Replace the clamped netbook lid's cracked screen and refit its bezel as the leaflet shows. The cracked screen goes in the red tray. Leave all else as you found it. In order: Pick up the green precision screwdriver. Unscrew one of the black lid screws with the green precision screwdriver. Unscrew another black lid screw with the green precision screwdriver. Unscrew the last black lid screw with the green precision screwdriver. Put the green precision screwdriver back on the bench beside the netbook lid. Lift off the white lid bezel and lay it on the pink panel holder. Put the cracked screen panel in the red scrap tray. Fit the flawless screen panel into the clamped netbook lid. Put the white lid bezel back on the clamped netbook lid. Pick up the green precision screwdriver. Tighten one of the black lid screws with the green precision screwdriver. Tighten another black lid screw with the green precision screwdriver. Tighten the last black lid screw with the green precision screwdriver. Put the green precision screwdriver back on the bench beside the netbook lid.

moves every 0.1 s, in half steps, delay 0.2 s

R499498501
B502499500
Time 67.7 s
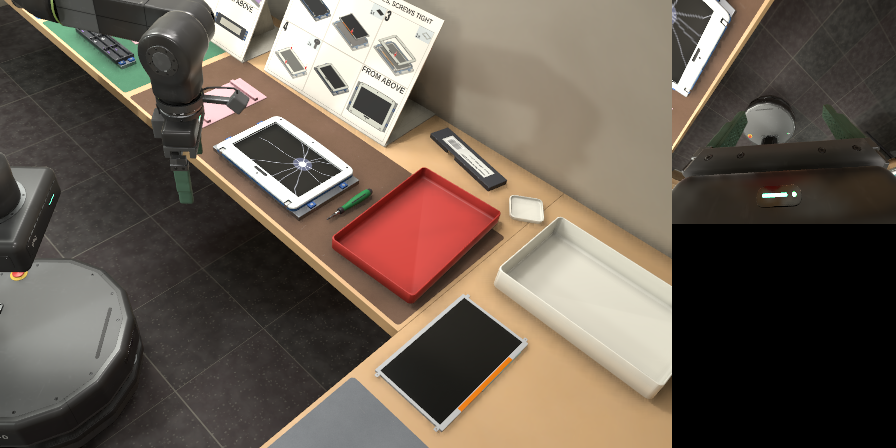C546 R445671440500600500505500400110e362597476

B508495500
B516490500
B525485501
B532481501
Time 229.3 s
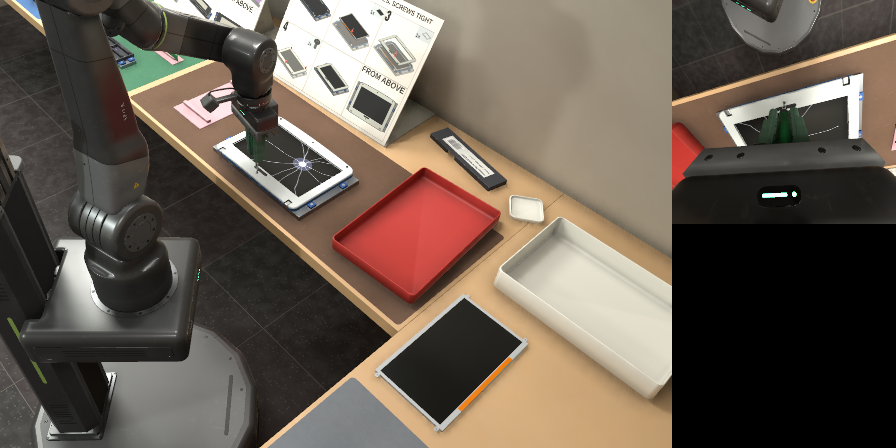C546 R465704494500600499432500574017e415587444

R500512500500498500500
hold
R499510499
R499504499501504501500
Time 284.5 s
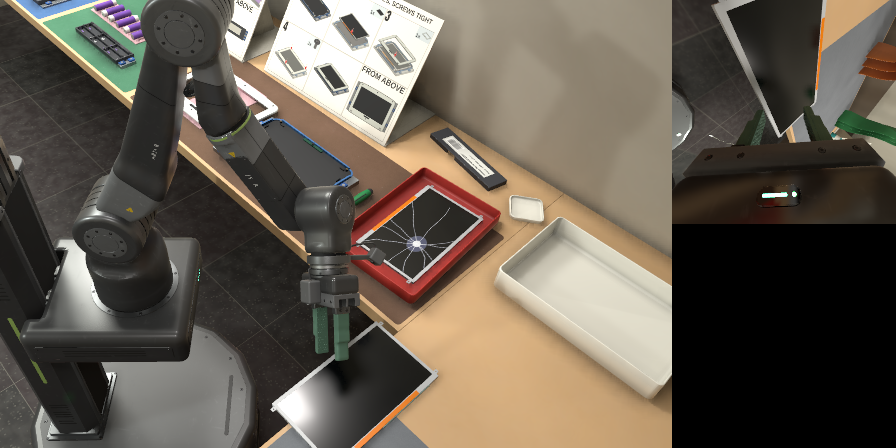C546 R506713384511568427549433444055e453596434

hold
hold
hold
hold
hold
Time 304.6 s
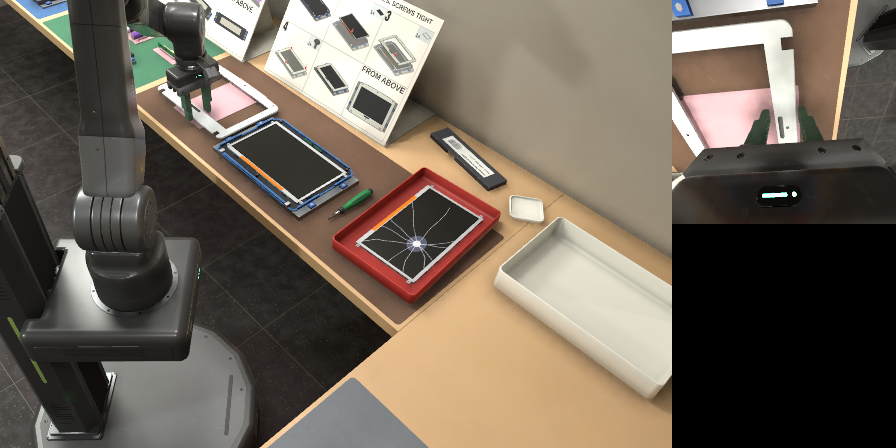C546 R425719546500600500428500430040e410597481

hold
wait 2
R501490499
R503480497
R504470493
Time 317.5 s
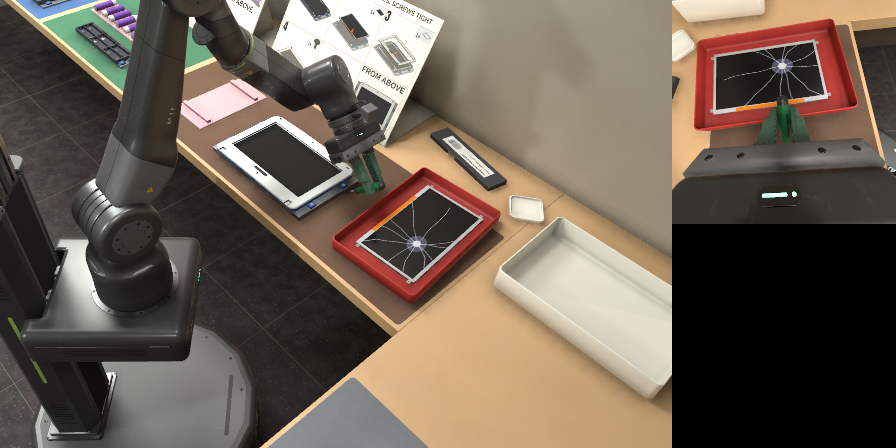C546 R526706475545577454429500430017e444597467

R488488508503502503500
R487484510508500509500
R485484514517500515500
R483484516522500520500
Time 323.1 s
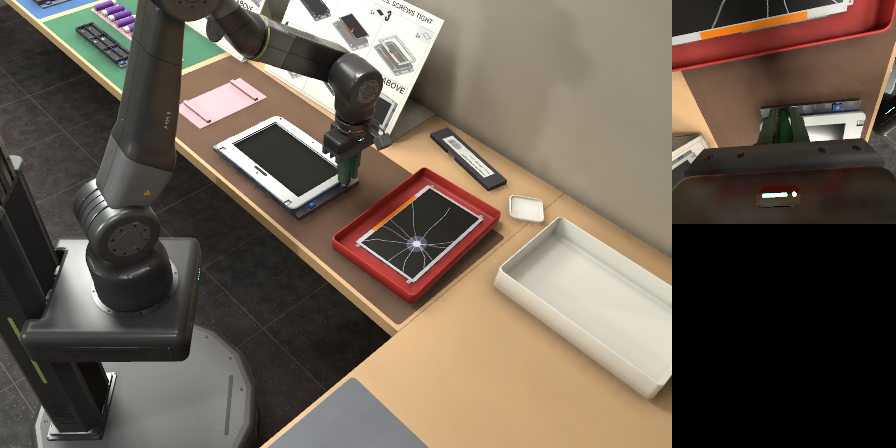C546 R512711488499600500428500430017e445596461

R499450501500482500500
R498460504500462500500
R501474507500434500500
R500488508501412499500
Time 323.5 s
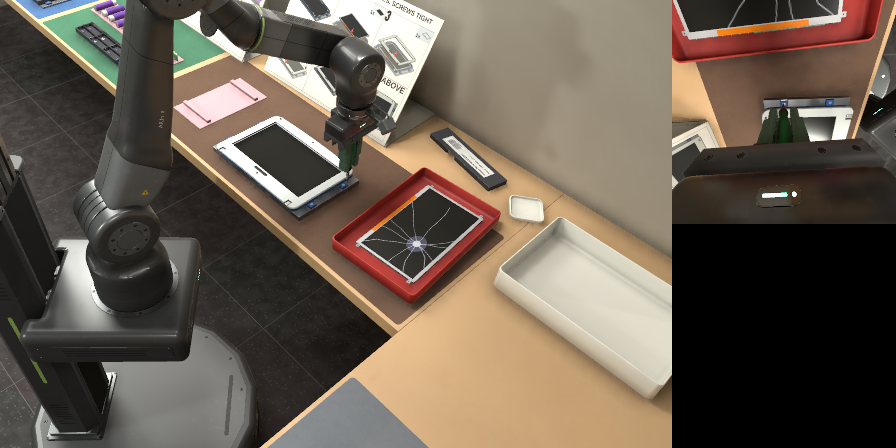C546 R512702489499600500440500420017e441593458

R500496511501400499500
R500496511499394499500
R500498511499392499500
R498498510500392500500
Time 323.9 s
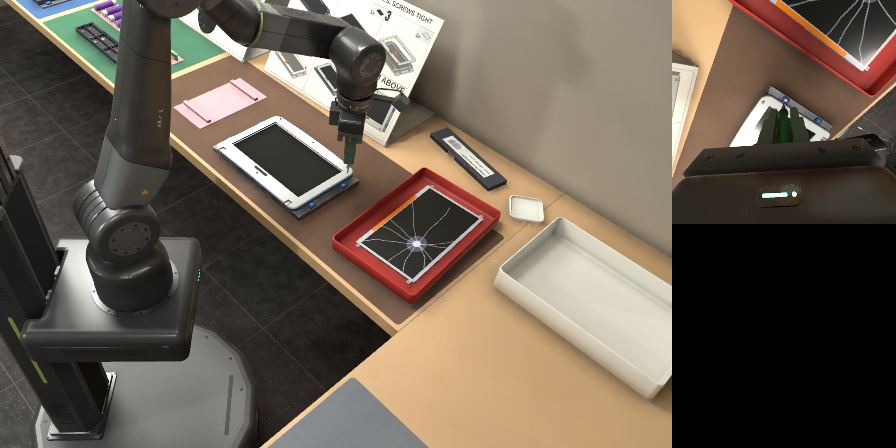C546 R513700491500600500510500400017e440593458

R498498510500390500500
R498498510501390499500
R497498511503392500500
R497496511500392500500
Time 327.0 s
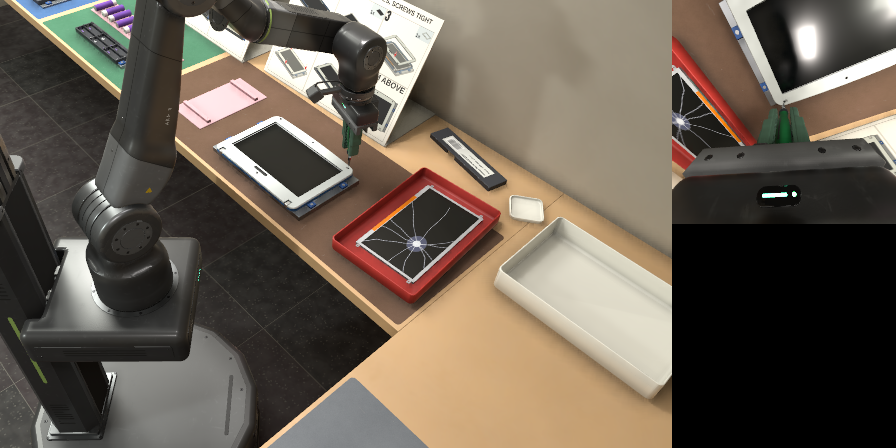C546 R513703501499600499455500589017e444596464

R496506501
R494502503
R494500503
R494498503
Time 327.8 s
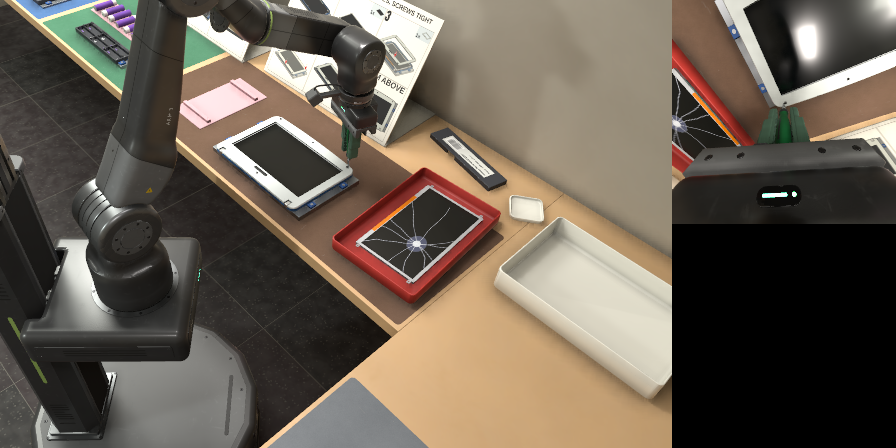C546 R513705501499600499455500589017e445597465

R500492497
R502488496
R500488497
R497488497
hold
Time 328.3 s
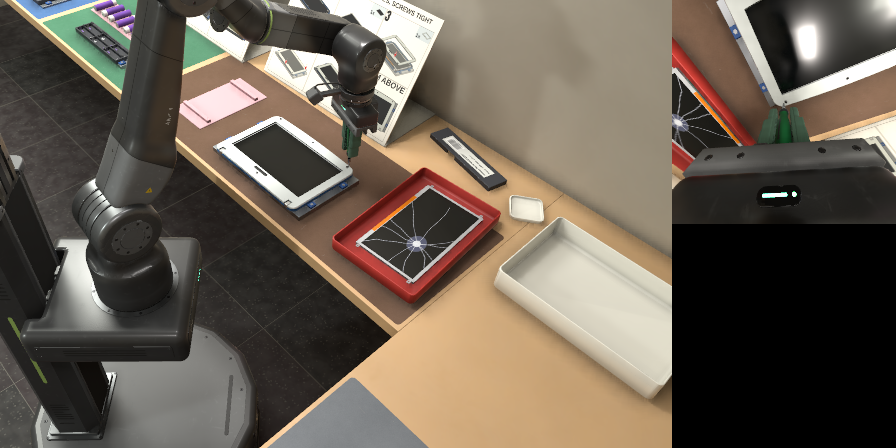C546 R513704501499600499455500589017e444596464

R499496499
hold
hold
R497498500
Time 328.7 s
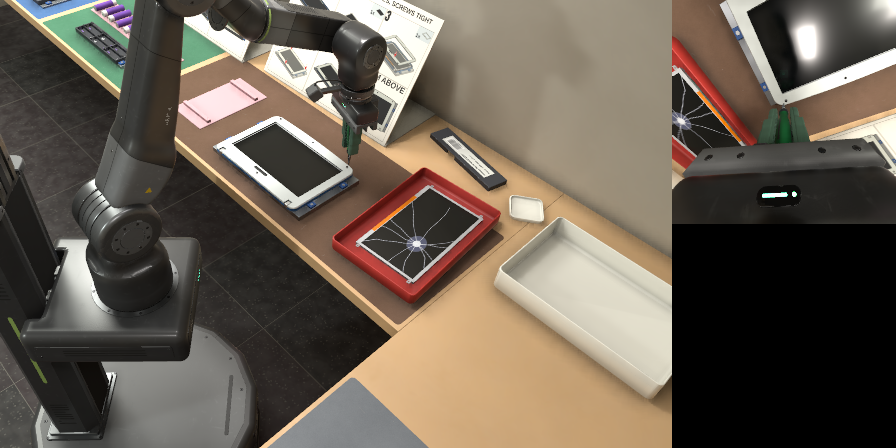C546 R513703501499600499455500589017e444596464

R496496501
R496494501
R496494501
R496496501
hold
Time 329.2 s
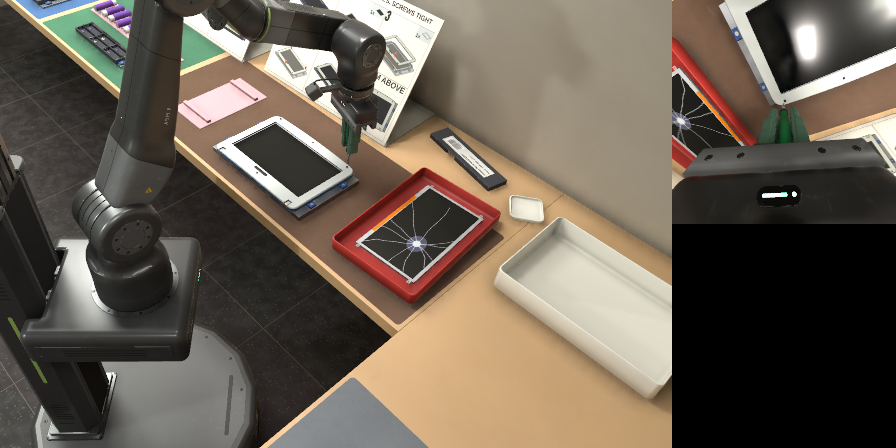C546 R512702501499600499455500589017e443596464

hold
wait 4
R500506497
R501514499
R500518500
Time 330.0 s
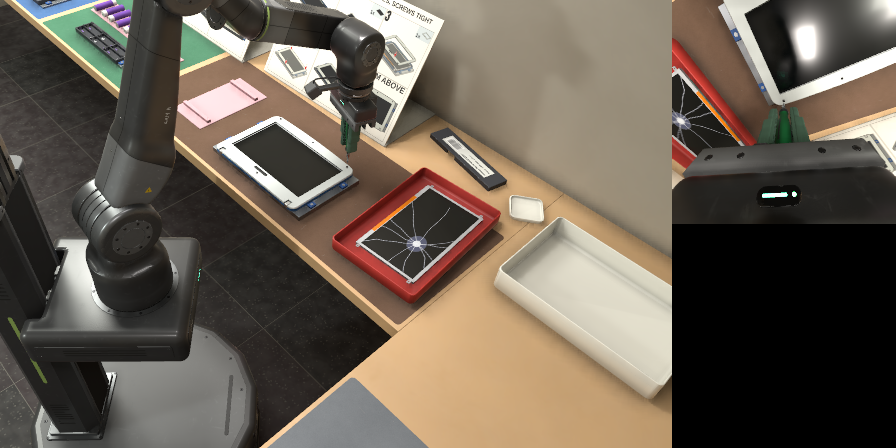C546 R512702502499600499455500589017e443596464

R499516499
R497510497
hold
hold
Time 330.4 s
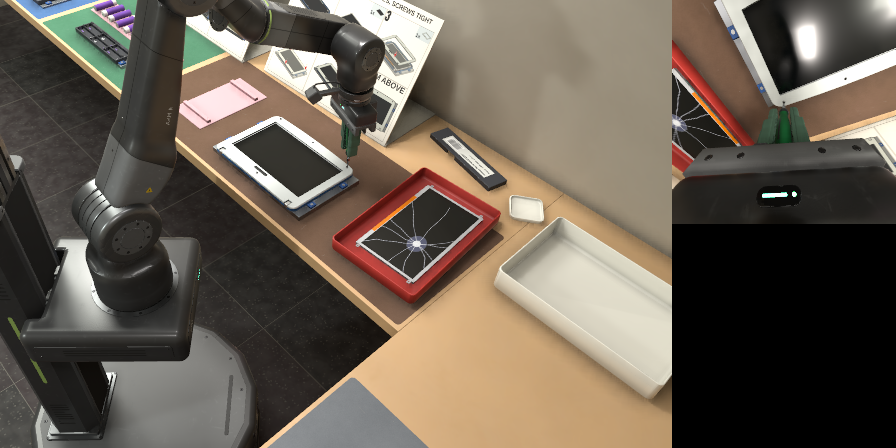C546 R512704502499600500455500589017e444596465

R499510499500548500500
R499510499500598500500
R499510499501616501500
R499510499501618501500
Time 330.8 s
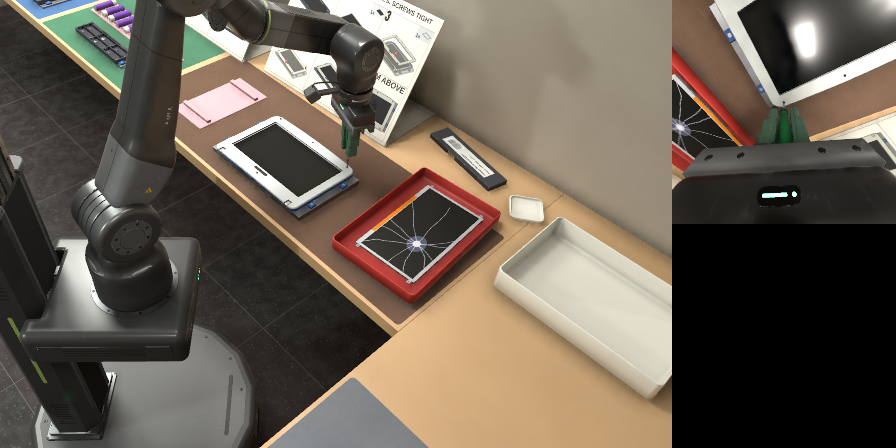C546 R512704502499600500479500598017e444596465

R499510499501618501500
R500510500500618503500
R500510500500618503500
R500510500500618500500
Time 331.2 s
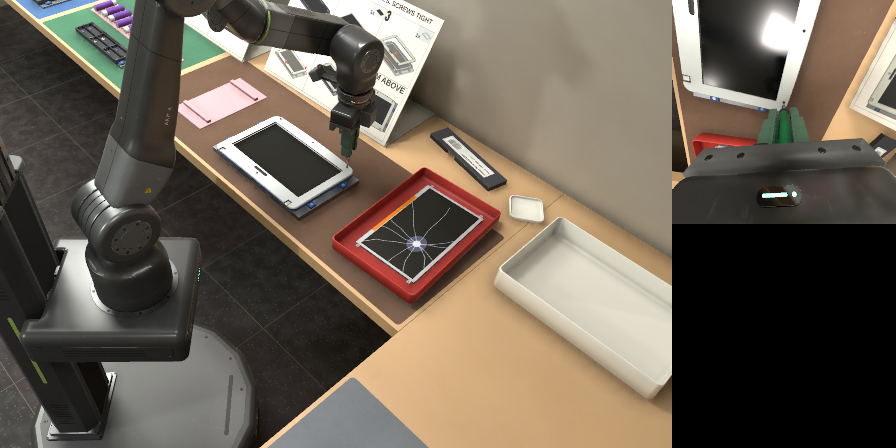C546 R512704502499600501563499578017e444596464

R500510500501618499500
R500510500500616500500
R500510500501616501500
R500510500500618500500
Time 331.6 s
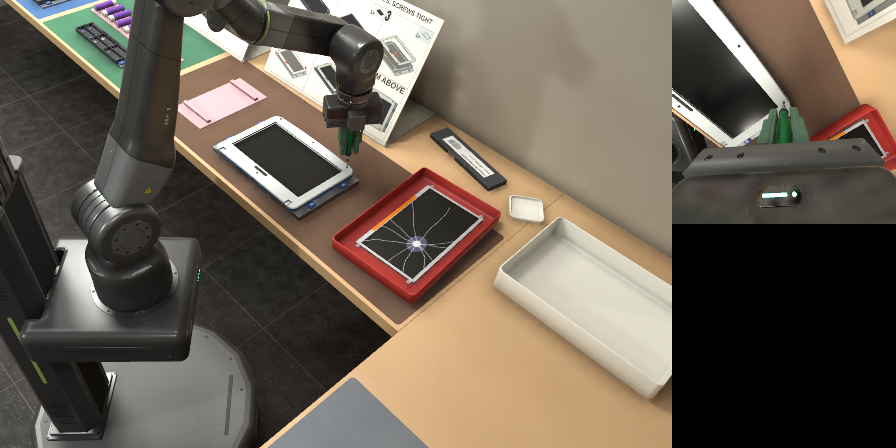C546 R512704502500600501600500499017e444596464

R500510500501618499500
R500510500501618499500
R500510500503618500500
R500510500501618501500
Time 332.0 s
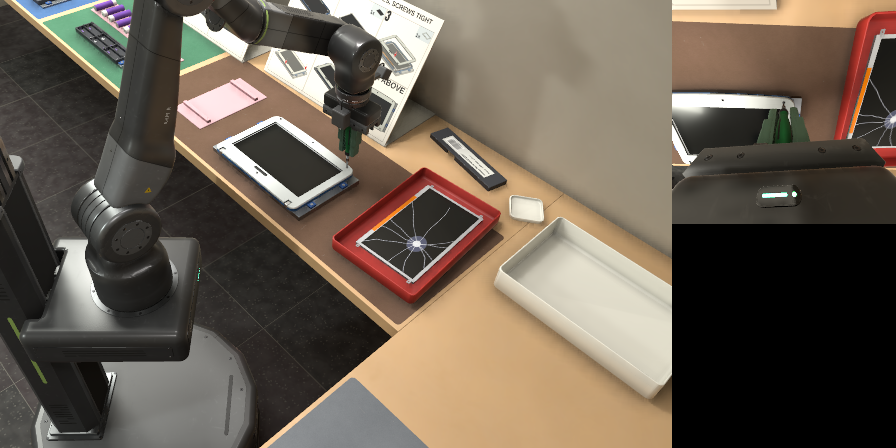C546 R512704502501600501562500422017e443596464

R500510500500618500500
R500510500500618500500
R501510499501618499500
R501510499501618499500
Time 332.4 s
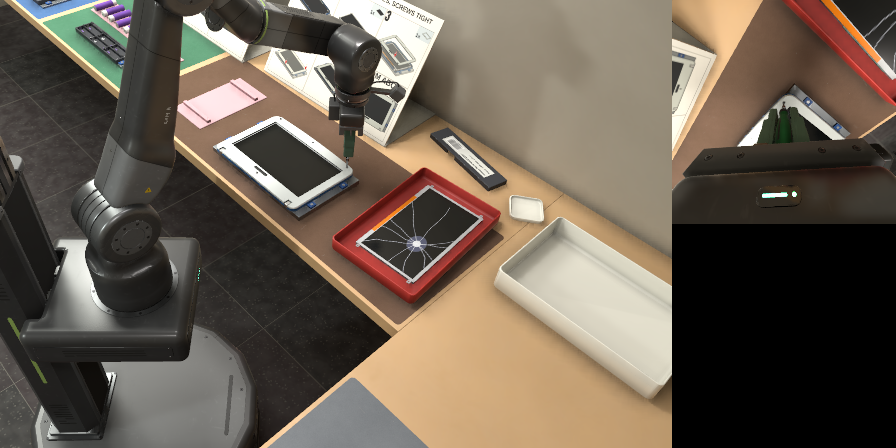C546 R512705502501600499477500403017e444596465

R501510499500616500500
R501510499500616500500
R499510499500618500500
R499510499500618500500
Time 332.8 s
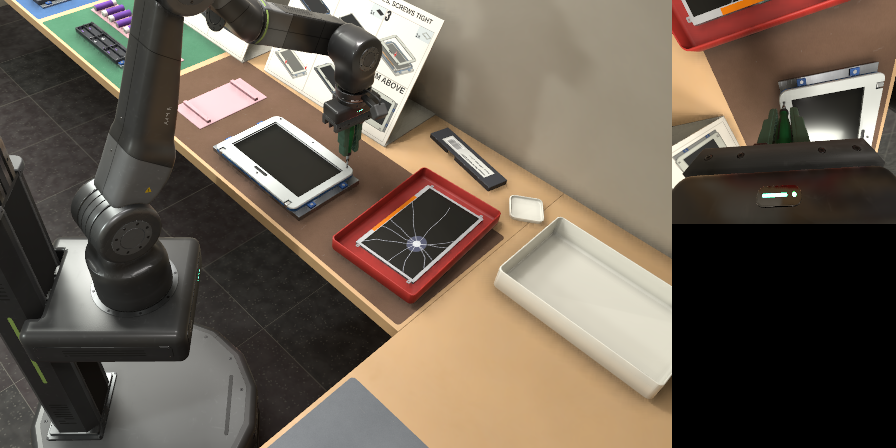C546 R512705502500600499410500456017e444596465

R499510499500618500500
R499510499500610500500
R499510499500568500500
R499510499500524500500
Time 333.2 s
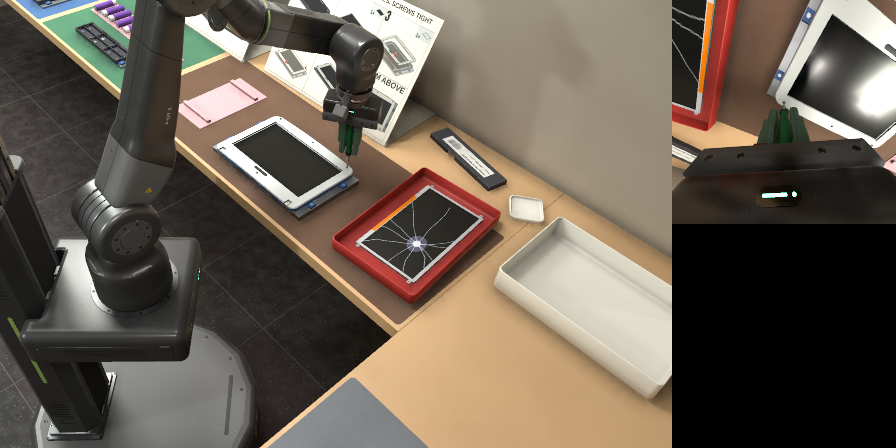C546 R512705502499600499410500543017e444596465

hold
hold
R499502499500494500500
R499494499500482500500
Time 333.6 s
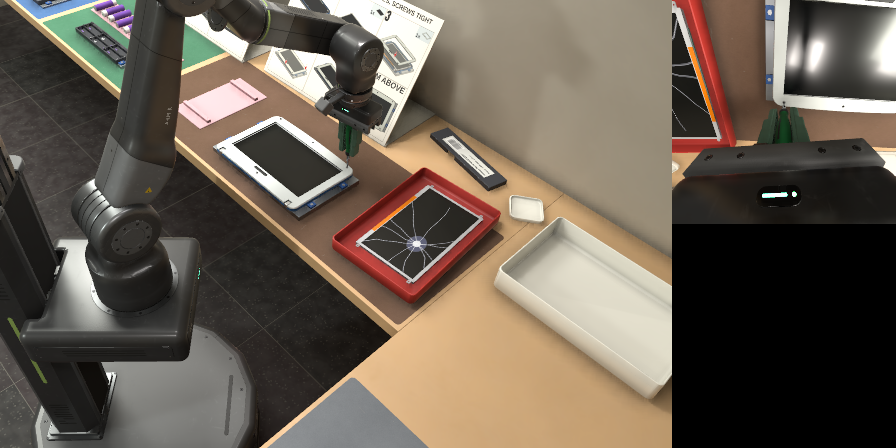C546 R512705502500600499420500560017e444596465

R499494499500444500500
R499494499500406500500
R500498497500390500500
R500498497500388500500
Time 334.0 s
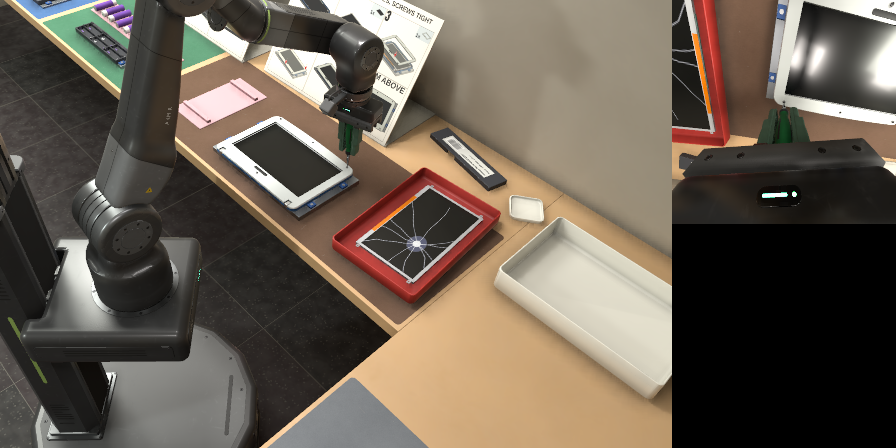C546 R512704502500600499405500532017e444596465

R499498499500386500500
R499498499500386500500
R499500499501388499500
R499500499501388499500
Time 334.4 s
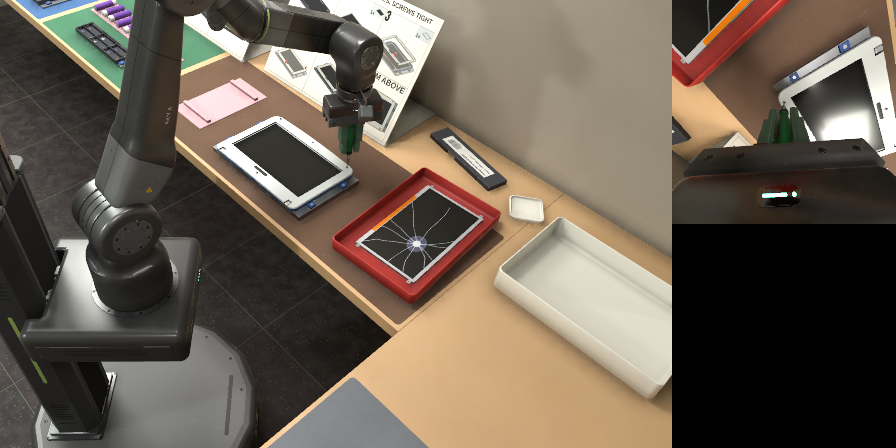C546 R512704502500600499415500448017e443596465

R499498499500386500500
R499498499500386500500
R499500499500386500500
R499500499499386499500
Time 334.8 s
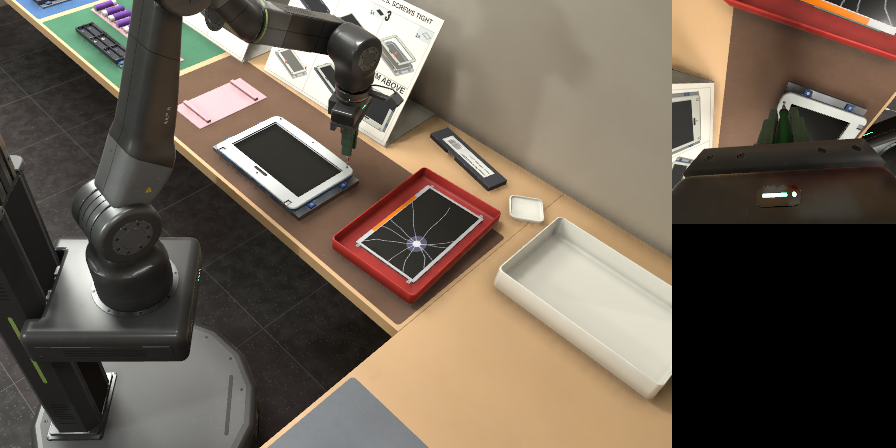C546 R513704502501600500485501401017e443596464

R499498499499386499500
R499498499500386500500
R499498499500388500500
R499500499500388500500
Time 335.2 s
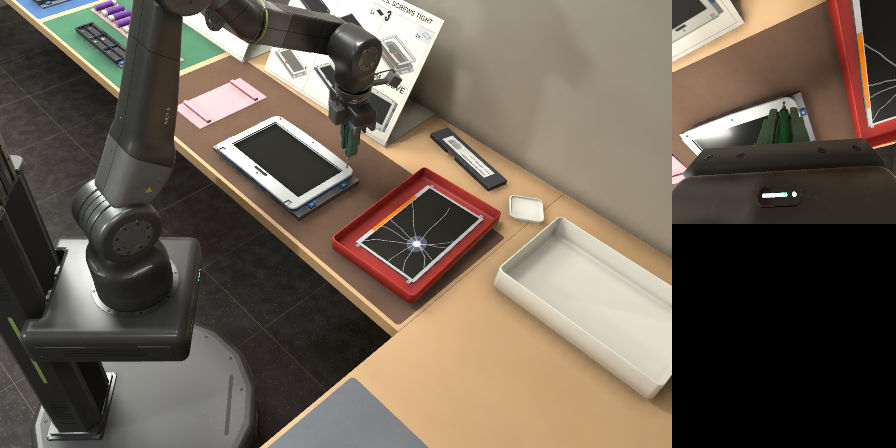C546 R512704502501600501558500419017e443596464

R499498499500386500500
R499498499500386500500
R499498499501386499500
R499500499501386499500
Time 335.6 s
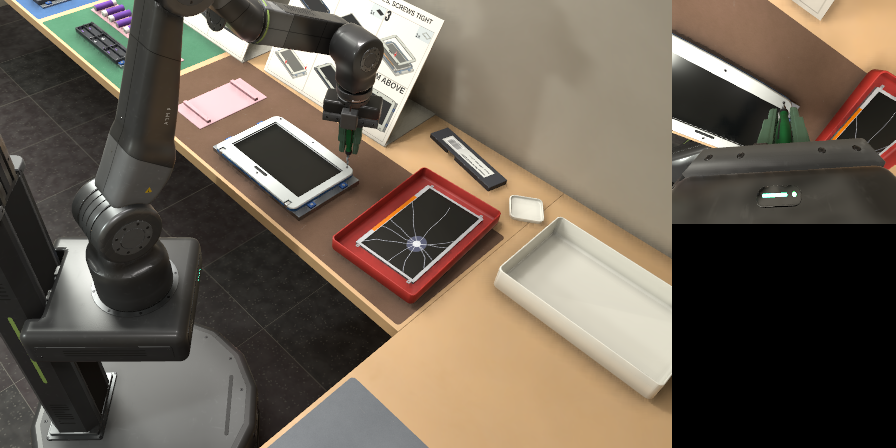C546 R512704502500600501600500504017e444596464

R500498497500386500500
R499498499500386500500
R499498499501388499500
R499498499501388499500
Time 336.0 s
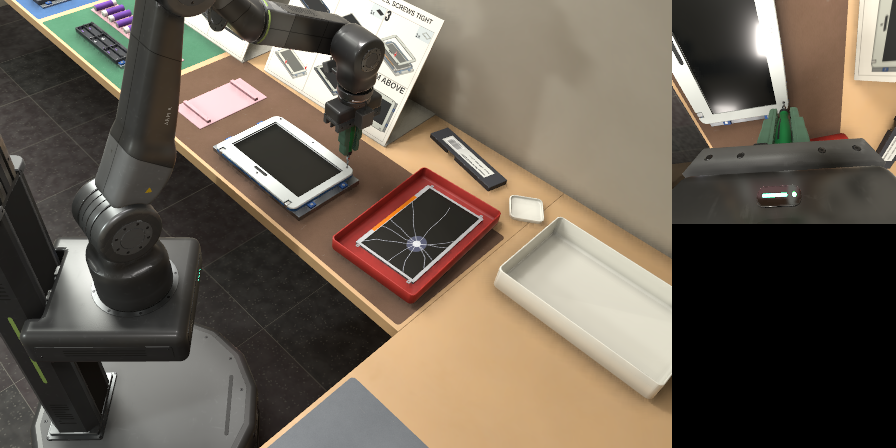C546 R512704502498600501561500579017e444596464

R499498499501386499500
R499500499500392500500
R497506497500428500500
R499512499500466500500
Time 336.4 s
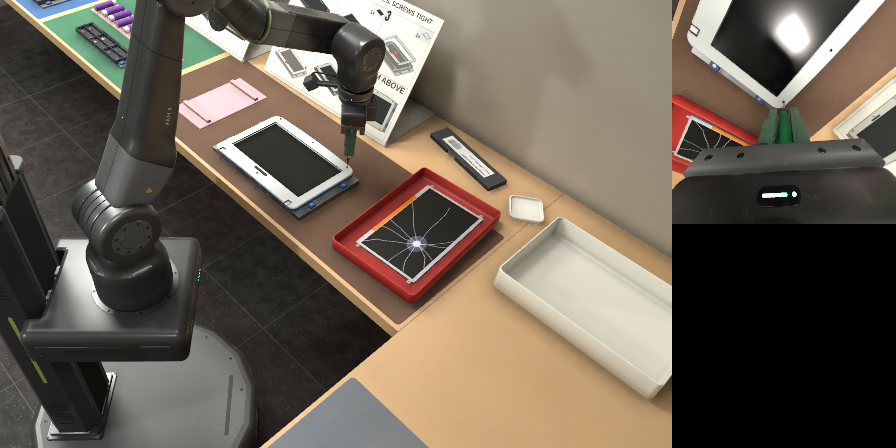C546 R512704502499600500479499598017e444596465

R499510499501486499500
hold
R499510499500500500500
hold
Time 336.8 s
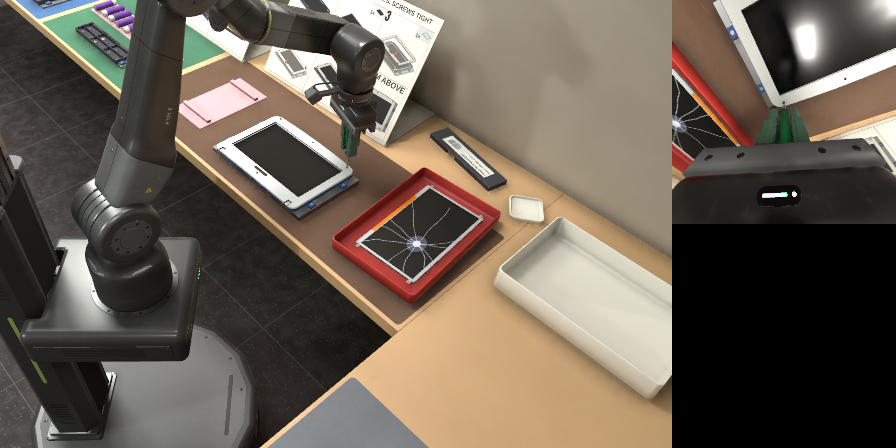C546 R512705502499600500454500589017e444596465

R499510499500510500500
R499510499500552500500
R499510499500596500500
R499510499500614503500
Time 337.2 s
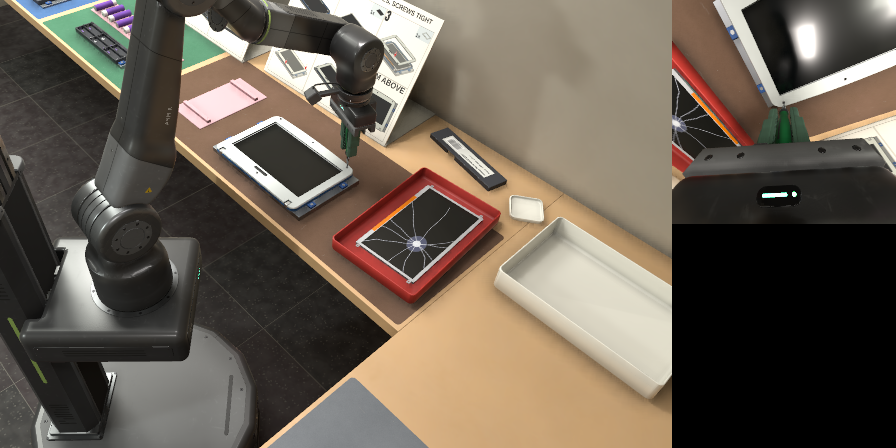C546 R512705502499600500461500592017e444596465

R499510499500618503500
R499510499500618500500
R499510499500618500500
R500510500501620501500
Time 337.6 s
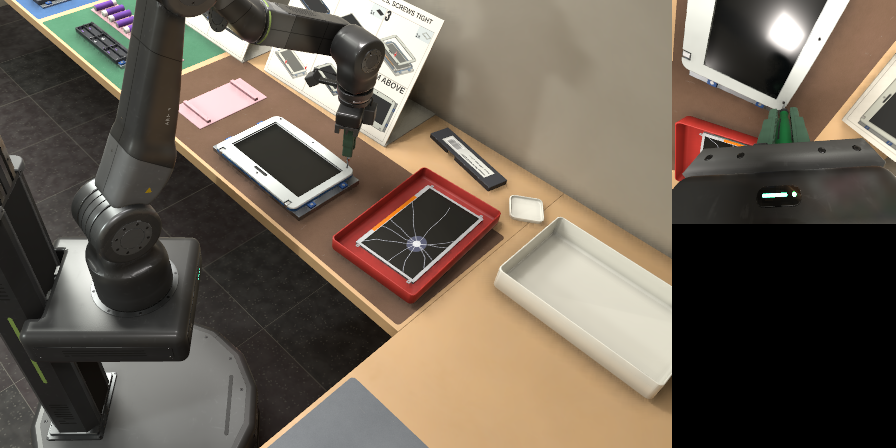C546 R512705502499600501544500590017e444596464

R500510500501620501500
R500510500501618501500
R500510500501618501500
R500510500500620500500
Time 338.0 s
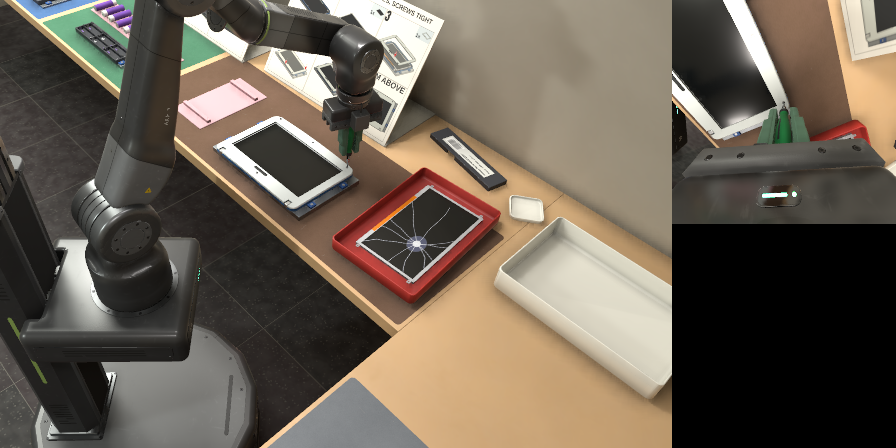C546 R512705502500600501598500522017e444596464

R500510500500620500500
R500510500501618501500
R500510500503618500500
R500510500501620499500
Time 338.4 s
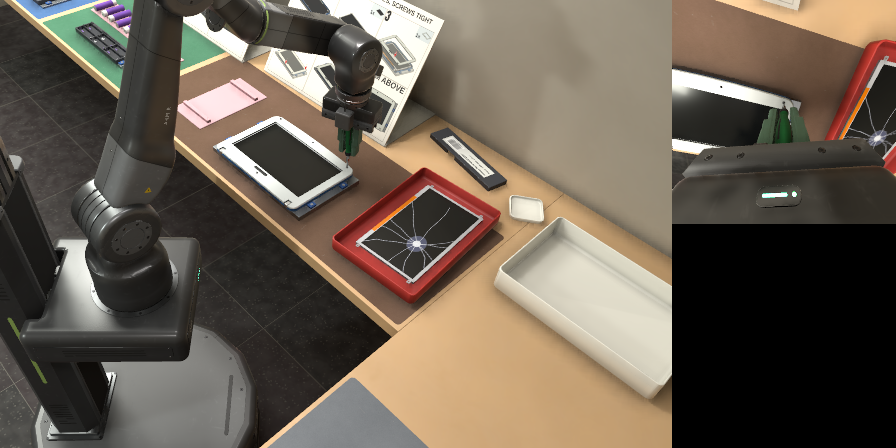C546 R512705502501600501578500438017e444596464

R500510500500620500500
R500510500501618501500
R500510500501618499500
R500510500501620499500
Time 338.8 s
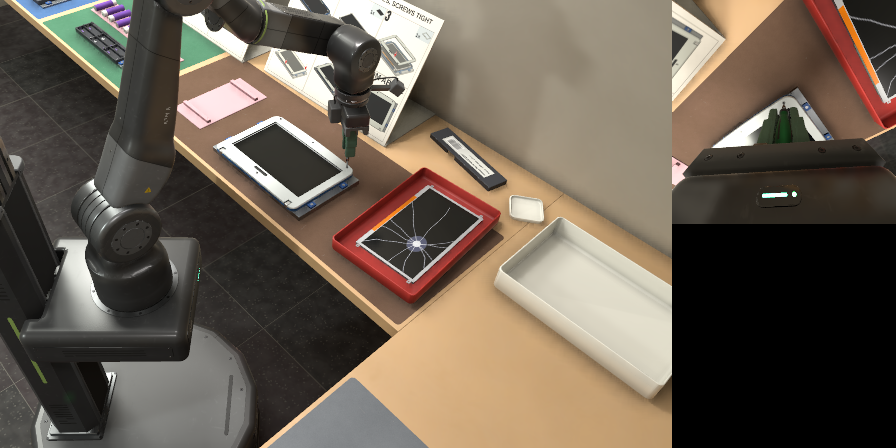C546 R512705502501600500500500400017e444596465

R500510500500620500500
R500510500501618501500
R499510499501618499500
R499510499501618499500
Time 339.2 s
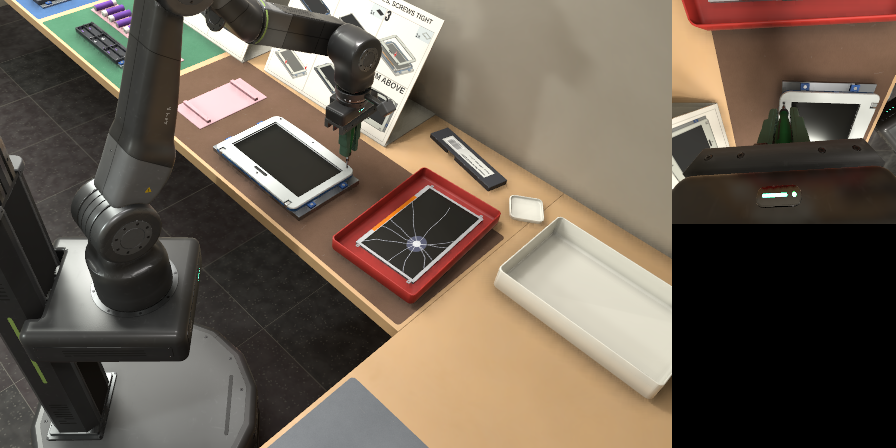C546 R512705502500600499422500438017e444596465

R500510500500618500500
R500510500500620500500
R500510500500612500500
R500510497500570500500
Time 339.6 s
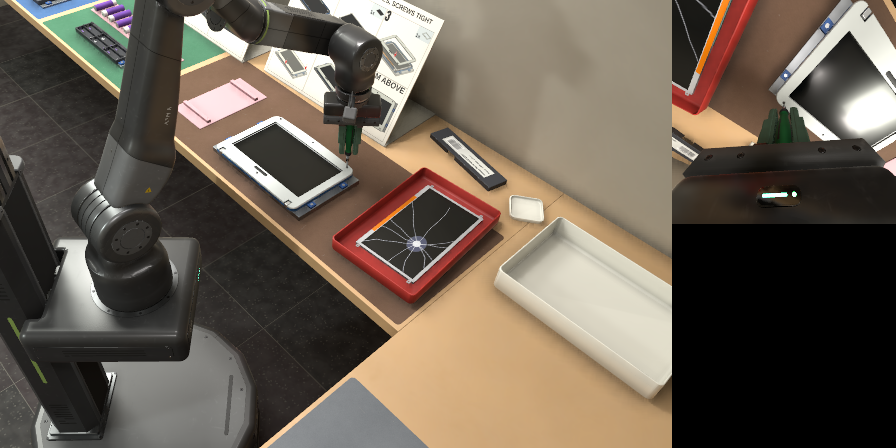C546 R512705502500600499402500522017e444596465

hold
hold
R500510500500502500500
hold
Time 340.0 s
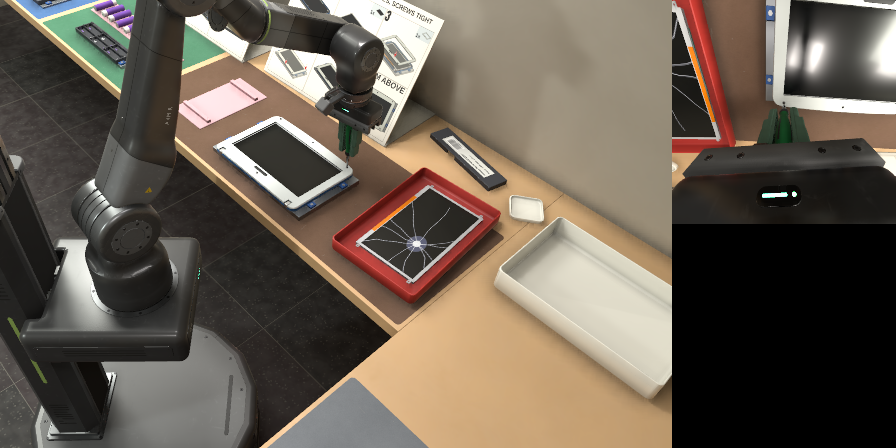C546 R512705502499600499419500559017e444596465

hold
hold
R500502497501496499500
R500496497501484499500
